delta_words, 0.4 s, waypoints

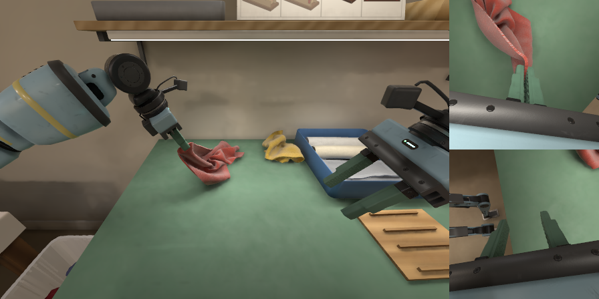R 190 209 188, -59 80 6, 2 -7 100, 51. L -113 242 398, 36 91 21, 48 2 -88, 4. Base. Head 0 33. Camera 431, 0 54 84, 100 0 0

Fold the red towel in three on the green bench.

R left 7 up 7 away 11 ccw 1 tipleft 8 L right 6 up 47 near 32 tipaway 1 cw 7 open 1 B500500500
